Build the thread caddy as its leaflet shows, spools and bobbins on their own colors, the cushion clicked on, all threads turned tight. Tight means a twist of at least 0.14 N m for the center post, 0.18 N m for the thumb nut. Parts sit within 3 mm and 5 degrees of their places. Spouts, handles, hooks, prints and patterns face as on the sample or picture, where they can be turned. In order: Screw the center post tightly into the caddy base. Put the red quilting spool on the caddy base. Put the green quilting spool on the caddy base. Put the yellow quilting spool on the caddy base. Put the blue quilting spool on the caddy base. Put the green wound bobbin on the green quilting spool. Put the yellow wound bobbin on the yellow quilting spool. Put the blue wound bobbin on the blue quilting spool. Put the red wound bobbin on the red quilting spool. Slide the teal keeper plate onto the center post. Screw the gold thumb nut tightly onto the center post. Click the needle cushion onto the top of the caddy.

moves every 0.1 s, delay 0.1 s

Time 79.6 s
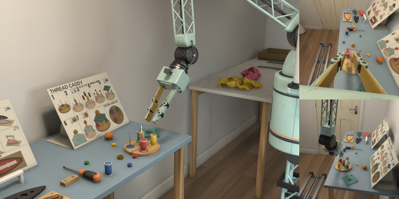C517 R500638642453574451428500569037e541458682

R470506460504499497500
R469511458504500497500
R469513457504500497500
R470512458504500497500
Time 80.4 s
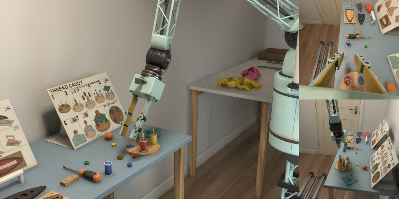C517 R473645605464584459426501567047e539463643

R470512459503500498500
R472511462502500499500
R476510468502500500500
R482506477
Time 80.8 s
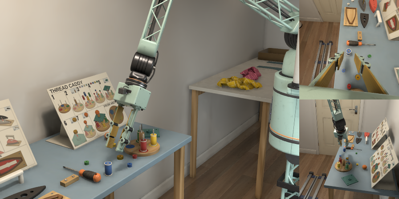C517 R462650590468587463426501567047e537469633

R489503485
R494501493
R496501496
hold
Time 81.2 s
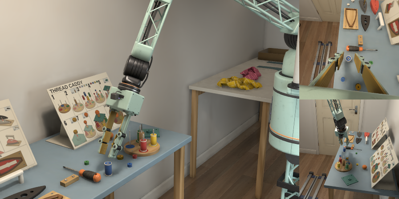C517 R456652582467587464426500567047e536474628

R499500500500500500500
hold
R500500500
R500502500
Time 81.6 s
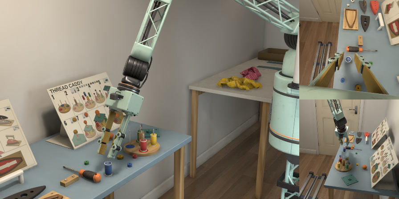C517 R456652582467587464426500567047e536474628

R500509499
R499516498
R498519498
R499516499
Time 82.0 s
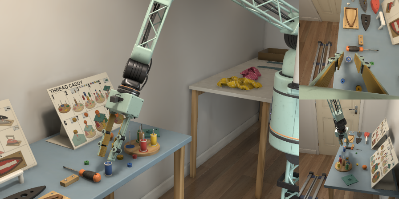C517 R456655582467587464426500567047e535477627

R500512500
R500509500
R499504500
hold
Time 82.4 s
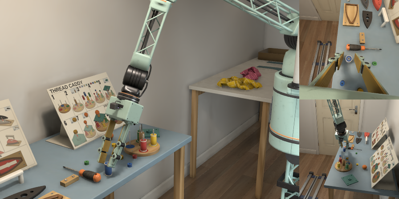C517 R456661581467587464426500567047e533481627

hold
R500500500500500500476
hold
hold
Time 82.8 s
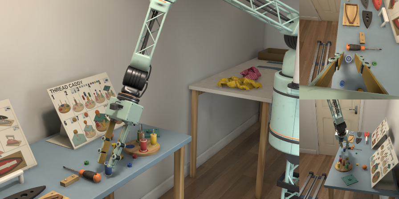C517 R455661581467587464426500567047e532481627

hold
hold
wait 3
R500488500
R501475502
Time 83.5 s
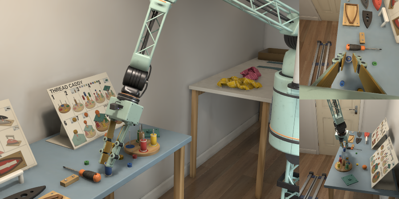C517 R455661581467587464426500567028e532481627

R505469512500502500500
R508472523500503499500
R512478536500504499500
R515484545500505499500
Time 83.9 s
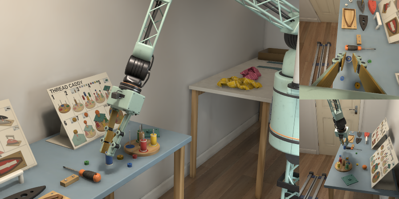C517 R457650586465587465428499569028e537471630

R516488549500506500500
R517489550500506499500
R517487549501506499500
R517488549501507498500
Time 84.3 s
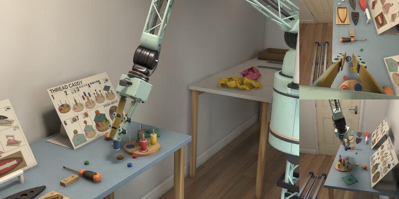C517 R463643606462586467434500575028e541461643

R516488549501507498500
R516488548501505499500
R515489543501504499500
R513492537501503499500
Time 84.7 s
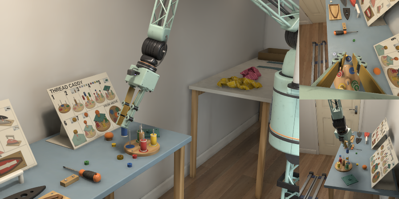C517 R470637627460587471441500581028e545453656

R508497525501502499500
R504502514
R501504506
R500503503
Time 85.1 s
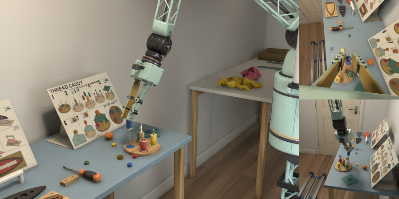C517 R474636639460587472443500582028e547451664

hold
hold
hold
R501504500
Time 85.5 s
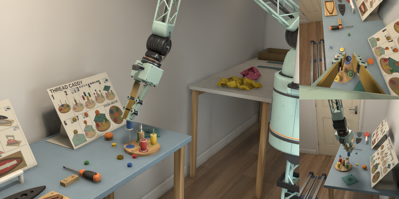C517 R474636639460587473443500582028e547451664

R501510500
R500517500
R499522500
R500529500
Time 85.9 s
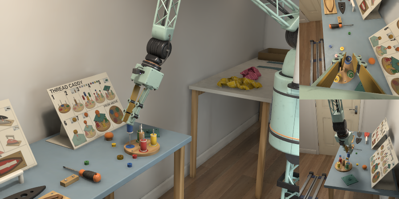C517 R474641639460587472443500582028e544454664

R500533500
R500530500
R500524500
R501515500
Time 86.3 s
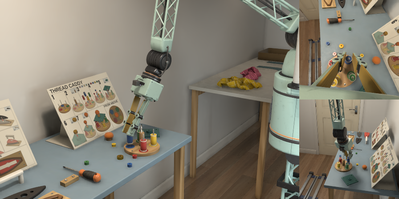C517 R474654639460587472443500582028e536465664

R501509500
R500503500
hold
hold
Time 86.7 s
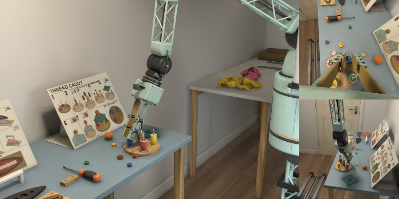C517 R474658639460587472443500582028e534469663

R500501500500501500510
R500501500500501500505
R500501500500500500500
R500500500
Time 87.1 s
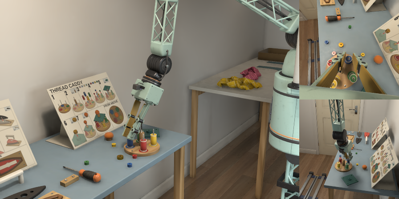C517 R474658639460587473444500583033e534468663

hold
hold
hold
R499490499
R496481497500500500504
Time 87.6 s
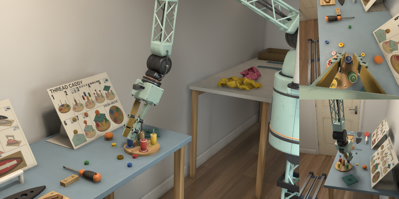C517 R474658639460587473444500583033e534469663

R487483489499500502500
R476496480498500503500
R466506473497501505500
R462509470495501507500
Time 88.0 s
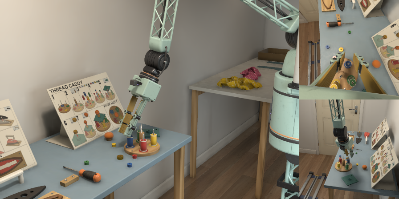C517 R469652635458586471444500583037e536466661

R460511468494501509500
R459512469494501509500
R460511469494501510500
R461510469494501510500
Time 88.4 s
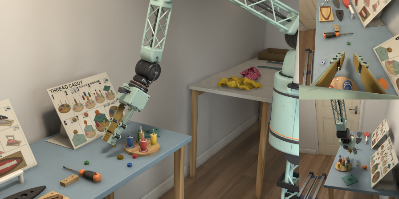C517 R452657621450580466445501583037e530477654

R465510472495501508500
R470508476497501506500
R479506484498501505500
R488504490
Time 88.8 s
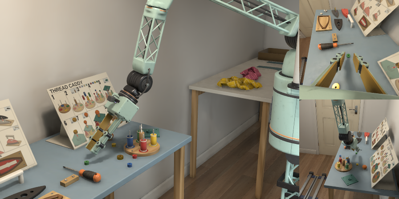C517 R437661609442572462445500584037e525488647

R494502496
R496500498
R498500499
hold
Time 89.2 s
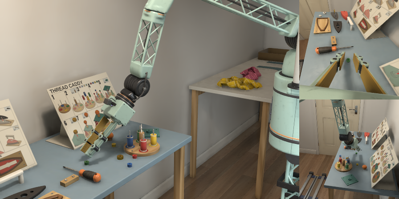C517 R433662607440571462446500584037e524491645

hold
hold
R498508499
R497516498
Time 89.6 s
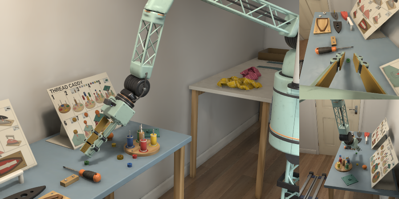C517 R433662606440570462446500584037e524491645

R497519498
R498515499
R499510499
R500509500
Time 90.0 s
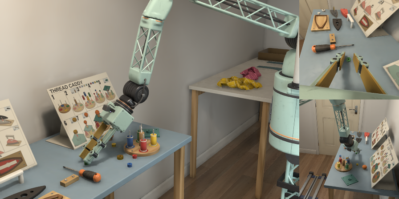C517 R432669606440570462446500584037e521498644

R501505500
hold
hold
R500500500500500500477
hold
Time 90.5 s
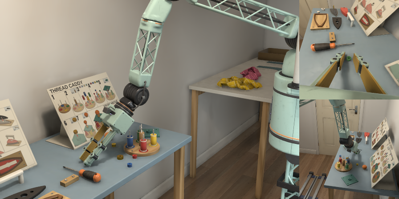C517 R432671606440570462446500584037e520500644

hold
hold
hold
hold
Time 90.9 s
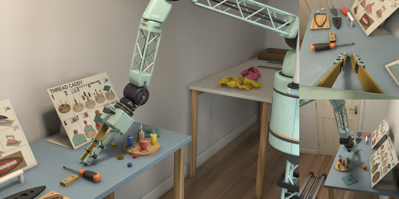C517 R432671606440570462446500584019e520500644

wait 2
R500487500
R501474501
R510468508
R519471517
R528478526
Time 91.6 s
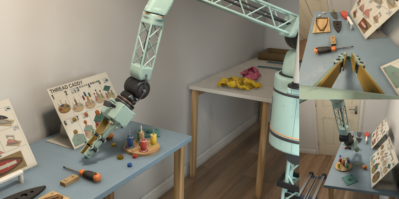C517 R434662607440570462446499584019e524491645

R535483532
R537486535499499499500
R538487535499498499500
R538487535
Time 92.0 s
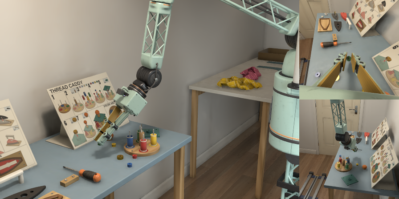C517 R447653620439570462447499585019e528480654

R538487535
R538486535
R539487535
R538487535500498499500
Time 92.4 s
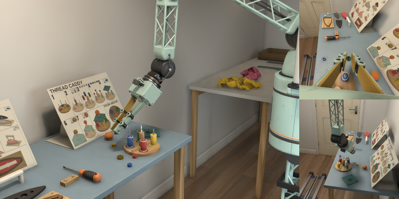C517 R464647634439570461446499584019e532471667

R537487534
R535487532
R532490529
R524499522
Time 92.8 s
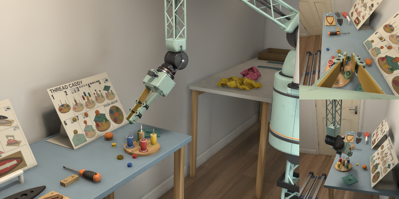C517 R480641649440570461445499583019e537464681

R515508514
R507514507
R502513503
R500509500
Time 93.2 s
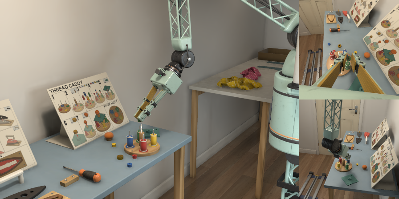C517 R487643656441570460444500583019e537466689

R500505500
R500502500
hold
hold
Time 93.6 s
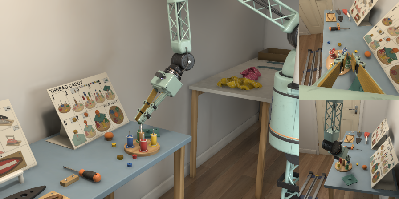C517 R487645656441570460444500583019e536468690

R500503500
R500507500
R500512500
R500514500
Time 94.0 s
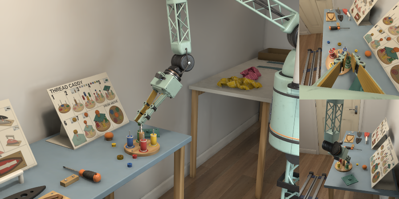C517 R487647656441570460444500583019e535469690

R501514500
R501513500
R500510500
R500507500
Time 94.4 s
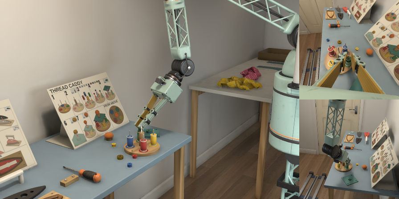C517 R487653656441570460444500583019e531475690

R500503500
hold
hold
R500500500500500500510
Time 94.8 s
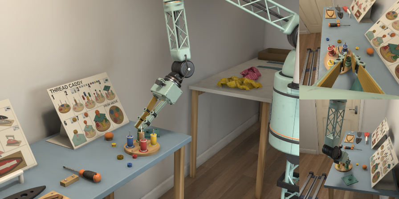C517 R487654656441570460444500583019e530477690

R500500500500500500506
hold
hold
hold
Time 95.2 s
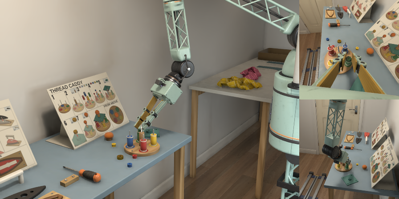C517 R487654656441570460444500583025e530477690

hold
R500489500
R499478500
R496475499
R489483498500499499512
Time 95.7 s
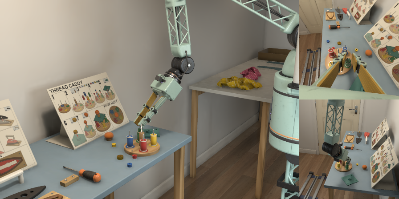C517 R487648656441570460444500583025e533473690

R477500496
R467514495501500499500
R459525494501500499500
R458527494501500499500
